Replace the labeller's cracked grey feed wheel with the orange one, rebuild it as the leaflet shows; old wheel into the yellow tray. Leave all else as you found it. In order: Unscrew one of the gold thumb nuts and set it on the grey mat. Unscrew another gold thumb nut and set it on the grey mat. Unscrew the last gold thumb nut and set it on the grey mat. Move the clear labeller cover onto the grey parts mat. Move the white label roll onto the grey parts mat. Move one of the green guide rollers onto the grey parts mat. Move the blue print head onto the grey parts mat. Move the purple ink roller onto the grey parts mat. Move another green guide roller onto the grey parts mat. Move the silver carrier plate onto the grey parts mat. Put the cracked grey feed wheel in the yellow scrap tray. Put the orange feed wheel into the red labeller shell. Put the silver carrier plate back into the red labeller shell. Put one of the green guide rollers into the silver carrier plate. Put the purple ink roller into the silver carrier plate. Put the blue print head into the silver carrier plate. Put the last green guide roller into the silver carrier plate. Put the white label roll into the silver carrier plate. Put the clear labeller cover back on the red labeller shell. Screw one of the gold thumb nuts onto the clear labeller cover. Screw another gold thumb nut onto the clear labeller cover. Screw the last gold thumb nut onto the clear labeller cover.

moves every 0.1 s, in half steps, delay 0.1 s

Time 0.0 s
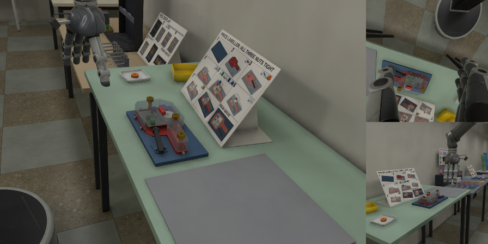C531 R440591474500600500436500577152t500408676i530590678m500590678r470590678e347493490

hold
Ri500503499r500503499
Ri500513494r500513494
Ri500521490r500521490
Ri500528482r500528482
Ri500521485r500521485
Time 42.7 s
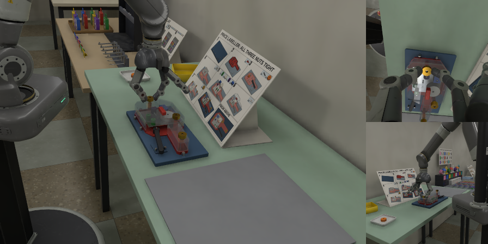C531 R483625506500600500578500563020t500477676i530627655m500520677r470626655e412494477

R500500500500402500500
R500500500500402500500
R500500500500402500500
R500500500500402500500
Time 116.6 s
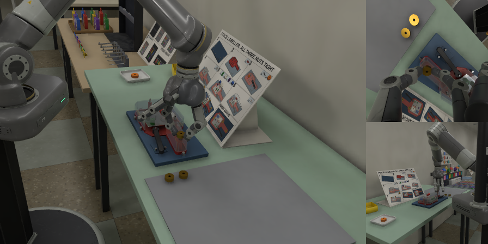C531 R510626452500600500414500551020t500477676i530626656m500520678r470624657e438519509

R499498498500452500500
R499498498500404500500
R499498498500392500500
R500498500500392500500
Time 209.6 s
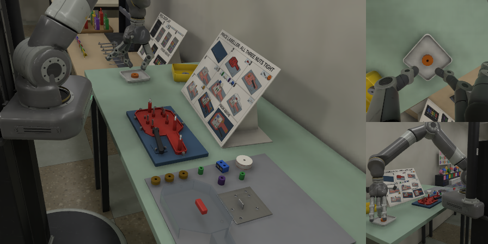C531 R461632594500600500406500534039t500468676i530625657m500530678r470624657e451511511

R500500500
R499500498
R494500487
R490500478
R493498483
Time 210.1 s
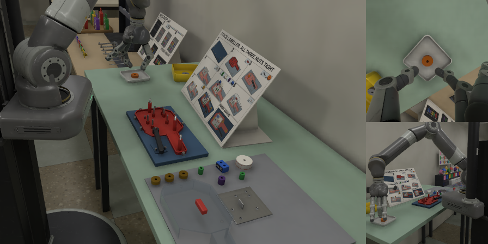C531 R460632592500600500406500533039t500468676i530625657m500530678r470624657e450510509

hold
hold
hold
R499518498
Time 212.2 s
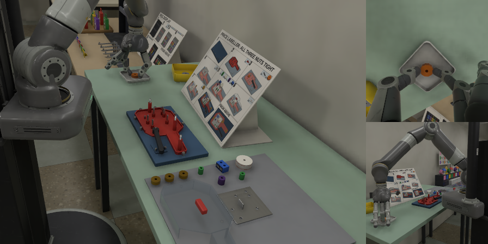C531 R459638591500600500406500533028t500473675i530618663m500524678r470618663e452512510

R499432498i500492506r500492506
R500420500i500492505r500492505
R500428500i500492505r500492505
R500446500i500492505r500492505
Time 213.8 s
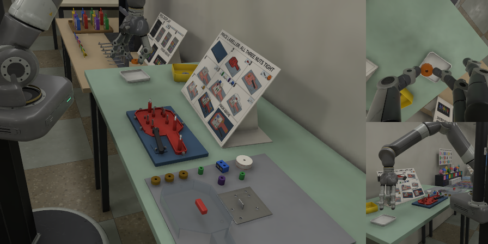C531 R461619576500600500414500551028t500473675i530594676m500524678r470595677e431505493

hold
R501502502
hold
hold
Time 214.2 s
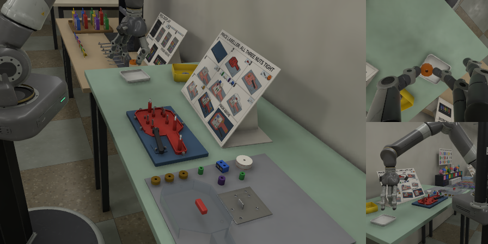C531 R460619576500600500414500552028t500473675i530595676m500524678r470595677e429505493

hold
hold
hold
hold
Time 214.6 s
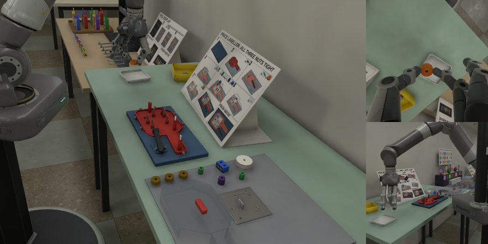C531 R460619576500600500415500552028t500473675i530595676m500524678r470595677e430505493

hold
R505500478 B500500500
R511500452500502500500
R521498419
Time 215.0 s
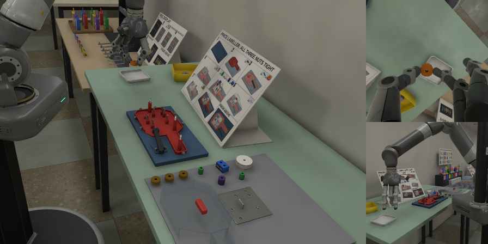C531 R461619571500600500415500553028t500473675i530595676m500524678r470595677e429503490

R526498394500504500500
R529498380500506500500
R529498376500508500500
R530500378498508501500
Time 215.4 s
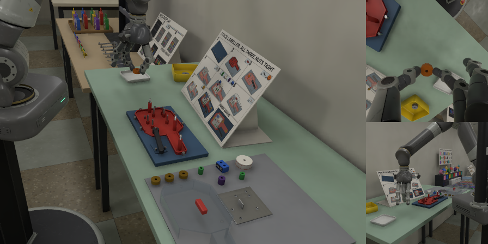C531 R467619545500600501417500556028t500473675i530595676m500524678r470595677e421496476

R532500377498508501500
R532500377498508501500
R530500378498508501500
R529500380498508501500
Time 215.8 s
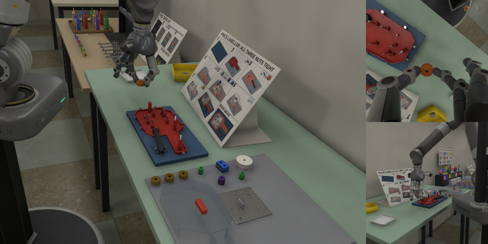C531 R474619518500600501421499561028t500473675i530595676m500524678r470595677e412492467

R529500388498506501500
R524508405497504499500
R516520430
R511532459
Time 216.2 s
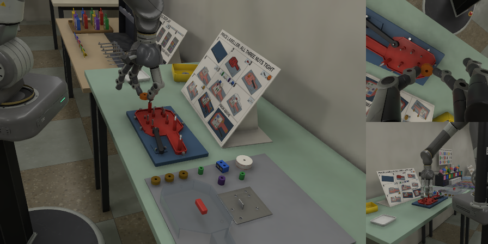C531 R479621496500600501423499563028t500473675i530595676m500524678r470595677e409491463

R505538482
R501526494
R499508498
hold
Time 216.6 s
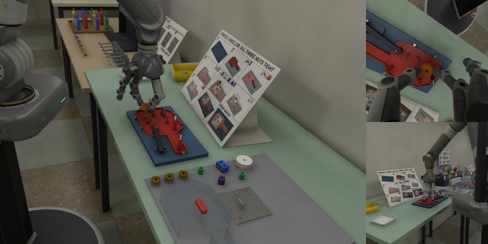C531 R480626494500600500423500563028t500473675i530595676m500524678r470595677e413492462

hold
R500518500
R500536500
R500536500
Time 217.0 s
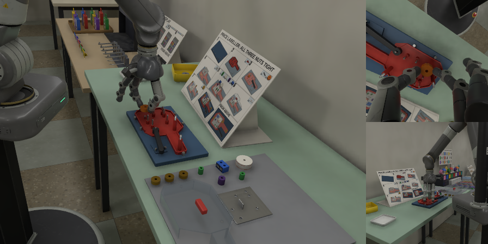C531 R480630494500600500423500564028t500473675i530595676m500524678r470595677e416493462

R500528500502500499500
R498522501
R500520500
R500512500
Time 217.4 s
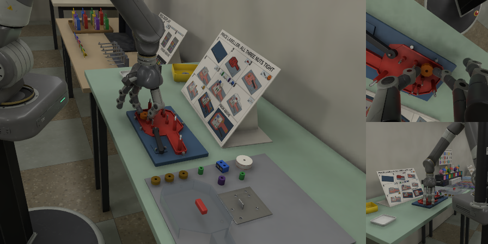C531 R480636494500600500423500564028t500473675i530595676m500524678r470595677e420495462

hold
hold
Rt500503500m500496499
Rt500501500m500499500
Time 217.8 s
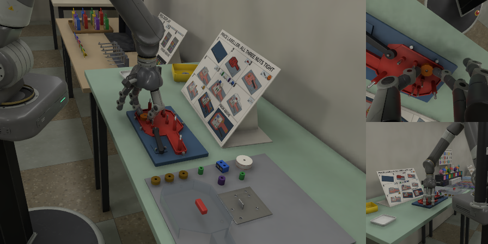C531 R480636494500600500423500563027t500473675i530595676m500524678r470595677e420495462

Rt500498500m500502500
Rt500497500m500503500
Rt500496500m500503500
Ri500502499m500503500r500502499
Rt500497500
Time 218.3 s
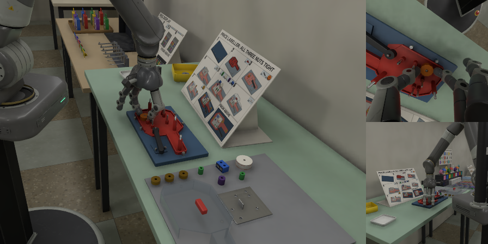C531 R480636494500600500423500563034t500471675i530595676m500527678r470595676e420495462

Rt500497500
R499490498m500502500
R499470498
R500454500m500501500
R500452500t500500501i500512494r500512493
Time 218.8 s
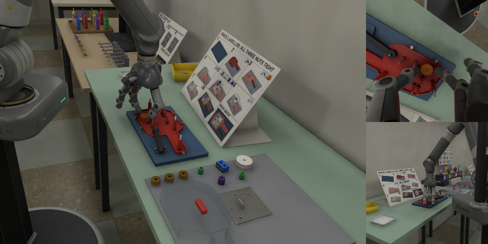C531 R479632494500600500423500564038t500468675i530596675m500529678r470596676e415493462

R503464501i500516491r500517490
Ri500521488r500522486
R500498500i500517488r500518488
Ri500512491r500512491
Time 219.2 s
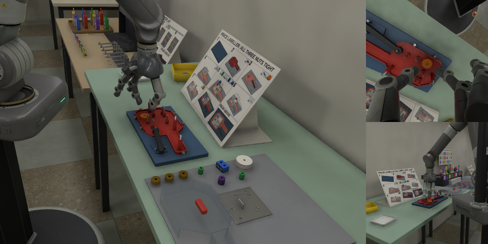C531 R480626494500600501423500564038t500468676i530615665m500529678r470614665e412492462

Ri500506495r500507494
R501490497t500505500i500506495m500495500
R506472494
R514464481500506500500t500505500m500495500
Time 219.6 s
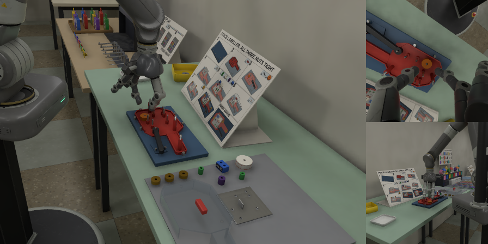C531 R480624494500600500423500564034t500470676i530623658m500528678r470624658e410491462

R526470464501512502500t500505500m500495500
R544484443501520502500t500505500m500495500
R558494424501532502500t500501500m500499500
R566500411501544502500t500504499i500499501m500494498r500497502
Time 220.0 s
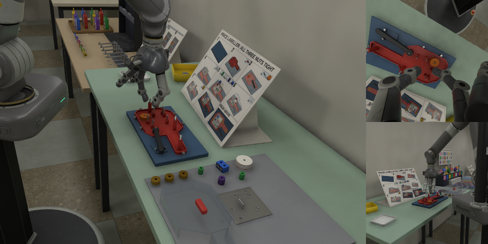C531 R487619484500600501431499573023t500476676i530624658m500522678r470624657e412492459

R571500404501554502500t500502500i500501499m500498500r500501500
R572500402501566502500t500503499i500499500m500496499r500500501
R572500402503576501500t500505498i500496503m500493498r500496504
R571502401503584501500t500499500i500501498m500501500r500501500
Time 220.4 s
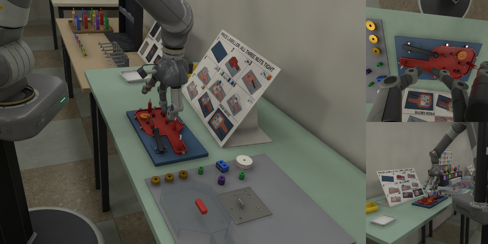C531 R503619462499600504471496596017t500478675i530622660m500519677r470625657e423496453

R571500401503588501500t500500501i500503497m500502501
R572500402503588498500i500507493
R570500402502588496500
R570500402502584496500
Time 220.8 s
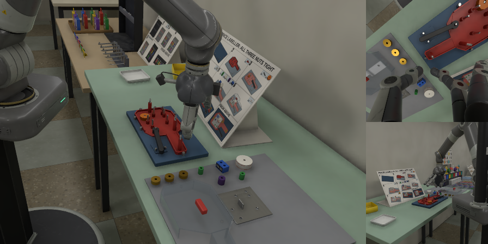C531 R519619440502600507539493592017t500478676i530618663m500519678r470624657e434502447

R571500404502574496500
R572500405502564496500
R572500405499554496500
R566502411499542496500
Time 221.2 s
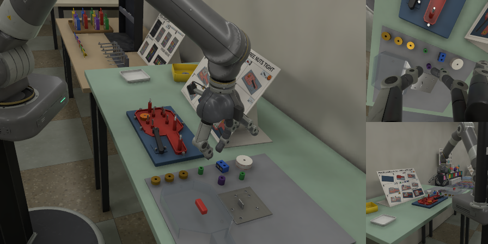C531 R535619418507600506581491557017t500479676i530619662m500519678r470625657e446511441

R556504425499530496500e546546479
R544516443501520497500
R530538466499508498500
R517552482499502498500
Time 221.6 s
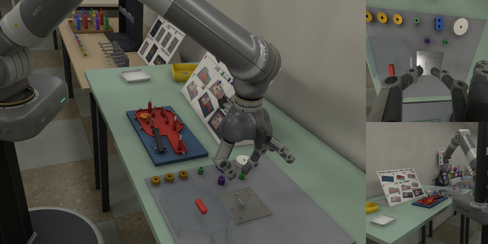C531 R546622402509600505592490538017t500479676i530619662m500519678r470625657e455521436

R507550493
R500534500
R499516503
hold
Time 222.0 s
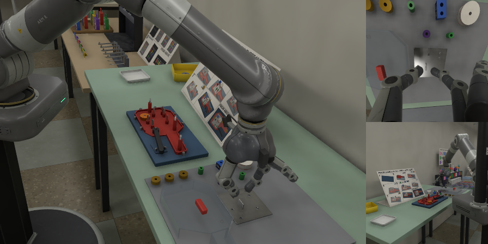C531 R547631401509599505592490538017t500479676i530619662m500519678r470625657e458524434

hold
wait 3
R498500501
hold
hold
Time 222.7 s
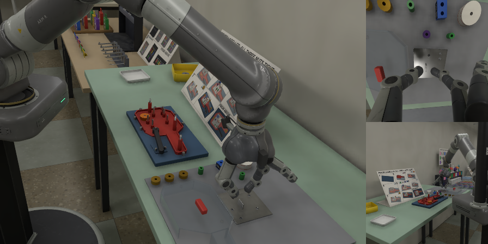C531 R547631401509599504592490538017t500479676i530619662m500519678r470625657e457524435

hold
R500518500
R500534500
R502538499
R500530500499500498500
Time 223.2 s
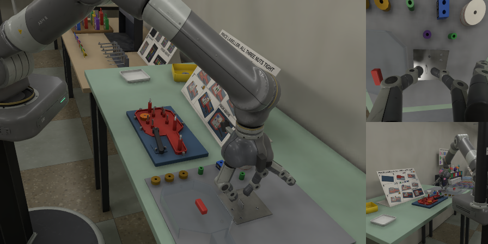C531 R547636401509599505592490538017t500479676i530619662m500519678r470625657e459526434

R500516500
hold
R500502500t500499500
hold
Rt500504500m500497500
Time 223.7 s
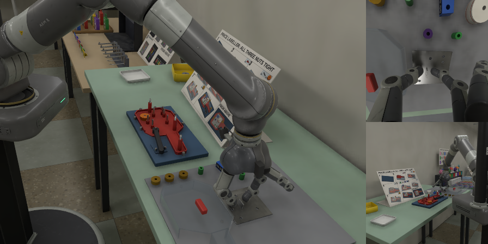C531 R547639401510599504592489538017t500479676i530619662m500519678r470625657e459527434

Rt500505500m500496500
Rm500496500
Rt500505500m500496500
Rt500504500m500496500
Rt500504500m500496500
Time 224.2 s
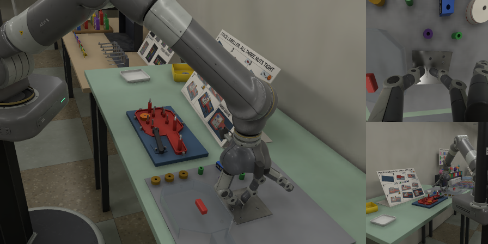C531 R547639401510599504592489538007t500484676i530619662m500515678r470625657e459527434

Rt500504500m500495500
Rt500504500m500495500
Rt500501500m500499500
Rt500508496i500504497m500487493r500496503
Rt500516492i500501500m500474486r500493506
